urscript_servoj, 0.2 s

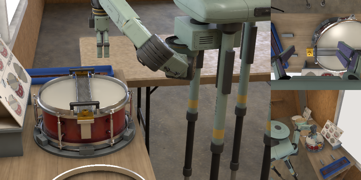R joints -59 113 50 116 49 112 113, 535 -43 1080, 0 0 -100, 12 99 0, 120. Torso joints 593. Base. Camera 826 1581 1658, -23 -88 -41, -97 25 1
servoj([-1.0249, 1.9683, 0.8669, 2.0179, 0.8604, 1.9482, 1.9744])
rq_move(1)
set_torso([0.593])
set_base([0.000, 0.000, 0.0000])

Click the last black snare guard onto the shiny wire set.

halt
